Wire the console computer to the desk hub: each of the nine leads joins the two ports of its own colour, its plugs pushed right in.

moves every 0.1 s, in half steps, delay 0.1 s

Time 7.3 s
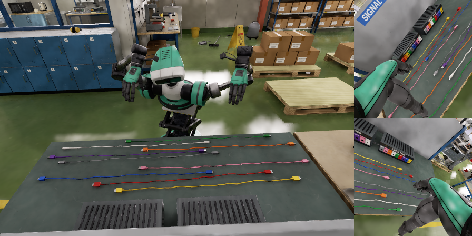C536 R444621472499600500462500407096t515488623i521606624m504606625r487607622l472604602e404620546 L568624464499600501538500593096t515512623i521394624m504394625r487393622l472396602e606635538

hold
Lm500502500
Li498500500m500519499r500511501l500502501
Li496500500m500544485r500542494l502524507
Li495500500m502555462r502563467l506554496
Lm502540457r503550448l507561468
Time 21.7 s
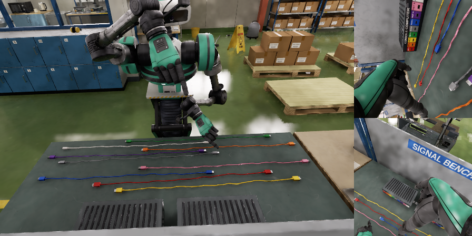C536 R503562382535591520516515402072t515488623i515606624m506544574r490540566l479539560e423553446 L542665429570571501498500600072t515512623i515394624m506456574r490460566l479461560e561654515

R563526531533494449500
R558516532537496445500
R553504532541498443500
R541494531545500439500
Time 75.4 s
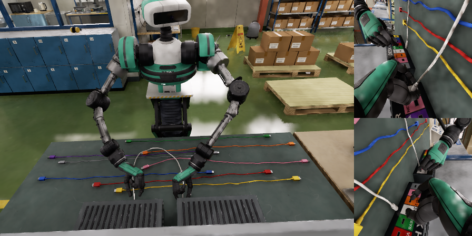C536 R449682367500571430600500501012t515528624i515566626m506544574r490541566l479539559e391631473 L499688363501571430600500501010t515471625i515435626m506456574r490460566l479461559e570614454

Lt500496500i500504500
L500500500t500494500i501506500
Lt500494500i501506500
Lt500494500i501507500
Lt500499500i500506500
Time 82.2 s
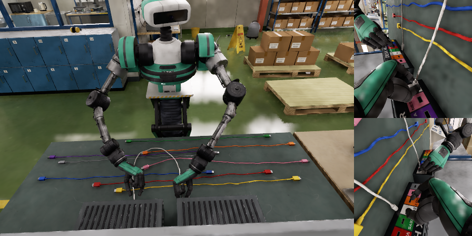C536 R449682367501571429600500501012t515528624i515566626m506544574r490541566l479539559e391631473 L499687360500571430599490490000t521460623i516440626m506455563r490457556l478458551e566617453

R492512496500490500500i500503500 L497498497t500501500i500499500
R492510496499492498500 L497498497t500501500i500498500
R490508498499492498500 Lt499501499
R490508501500492500500 L498498501t499502500i500498500
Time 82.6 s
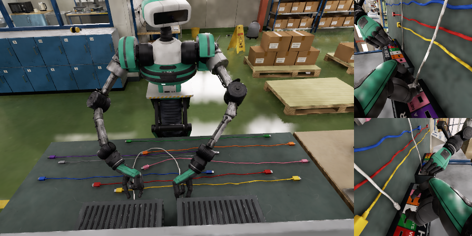C536 R448684366505570429600500507017t515525624i515569626m506544574r490541566l479539559e391632473 L499687360500571429599490491001t521463623i516438626m506455563r490457556l478458551e567616453

R491508502500492500500 L498492510500496503500t497507500i500496499m500502503r500501504l501502502
R493506501500492500500 L497486521500492506500t495509501m500501504l500501503
R497504500 L496484527499492508500t495507501m500501508r500502507l501502505e530472501
L496482527501492510500t497503501m500499505l500501504e528476502
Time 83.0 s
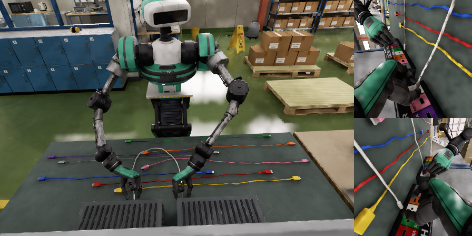C536 R446686366510571430599500513017t515525624i515569626m506544574r490541566l479539559e393632472 L499685363501570429600493495010t518470624i516434625m506456566r490458559l478459553e569613453

L496484527501492510500i499501500m500500503r500499503e526488509
L496486524501492510500m500500502r500500502l500500502e523500512
L496490514m500500502r500500502e513502510
L500498506m500500502l500500502e505502503
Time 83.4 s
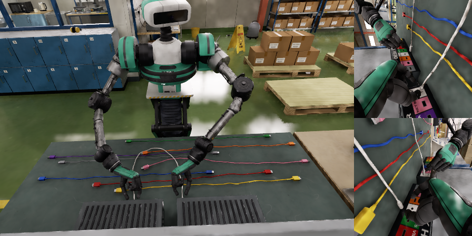C536 R446686366510571430599500513017t515525624i515569626m506544574r490541566l479539559e393632472 L498682368501570429600499500012t516472624i515434625m506456571r490459564l478460557e575611455

Lm500500502r500501501e500498500
L500500500m500500502r500501501
R500502500 Lm500500502
R500516494 Ll501501501
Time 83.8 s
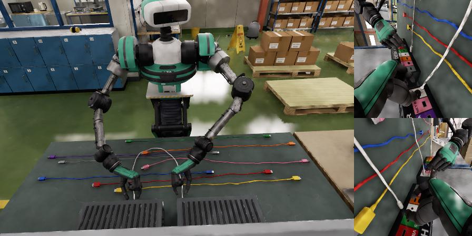C536 R446686366510571430599500513017t515525624i515569626m506544574r490541566l479539559e393632472 L498681368501571429600500501011t516472624i515435625m507457573r490460566l478460559e575611455

R500528487500498500500
R500532487
R499532490500498500500
R500526494
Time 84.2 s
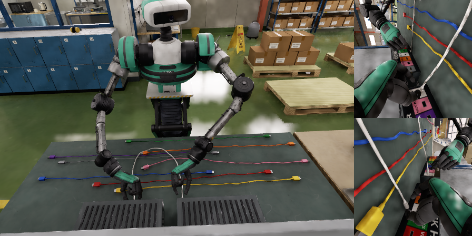C536 R446693364511571430599500515017t515525624i515569626m506544574r490541566l479539559e398634469 L498682368501571429600500501011t516472624i515435625m507457574r490460566l479461560e575611455

R502518499
R498510501
hold
Rt501500501
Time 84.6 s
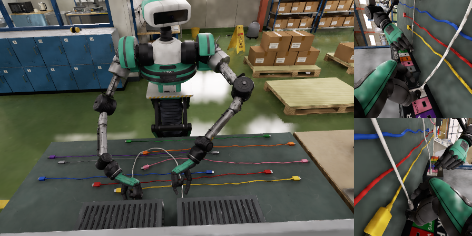C536 R446695363511570430599500515017t514525624i515570626m506544574r490541566l479539559e400635469 L498681368501571429600500501011t516472624i515435625m507457574r490460566l479461560e575611455

hold
R501504502501502502500t501502501i500497500
R504502499500508500500t501505500i500495500
R506502498500514500500t501506500i500494500
R504504499t502507500i501494500
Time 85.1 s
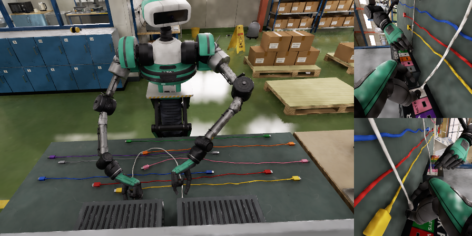C536 R446695363509570430599500512015t513526625i515568626m506544574r490541566l479539559e400635469 L498681368501571429600500501011t516472624i515435625m507457574r490460566l479461560e575611455

R503506500i501494500
R500508500t501506500i501493500
Rt501506499i501493499
R497508500503502500500t501507499i501492499
